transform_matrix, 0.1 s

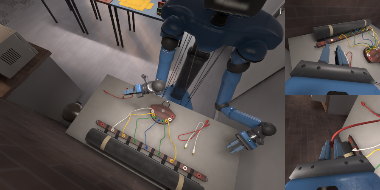R 488 -342 327, 42 -83 -36, -39 19 -90, 14. L 515 369 241, 74 -51 -43, -57 -82 -1, 22. Base. Camera 774 -72 1080, -38 -20 -90, -44 90 -1
right matrix: -0.816 -0.391 0.425 0.488 -0.524 0.191 -0.830 -0.342 0.244 -0.900 -0.361 0.327; gripper: 0.014
left matrix: 0.347 -0.571 0.744 0.515 -0.248 -0.821 -0.515 0.369 0.905 -0.006 -0.426 0.241; gripper: 0.022
base: 0.000 0.000 0.000

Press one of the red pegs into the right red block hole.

right matrix: -0.757 -0.514 0.403 0.444 -0.493 0.046 -0.869 -0.312 0.428 -0.856 -0.289 0.305; gripper: 0.000
left matrix: 0.346 -0.571 0.744 0.514 -0.248 -0.821 -0.515 0.369 0.905 -0.006 -0.425 0.241
